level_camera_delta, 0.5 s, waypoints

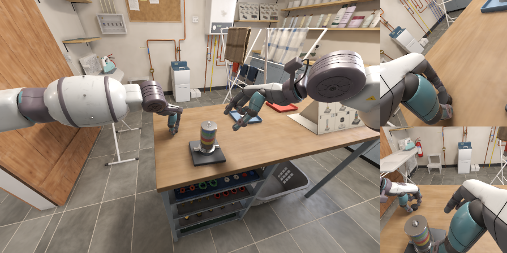R 150 251 384, -57 82 -5, -9 0 100, 49, tips 22 10 153, 22 105 155, 8 54 93. L -78 407 518, 0 100 0, -27 0 -96, 16, tips 22 -33 153, 23 -82 155, 9 -56 79. Base. Camera 1288, 0 60 80, 100 0 0

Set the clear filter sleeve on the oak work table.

R426535490500500500499t500500499i500500500m500500500 L500503500499500500484t501487497i503513496m500500500 B500500500
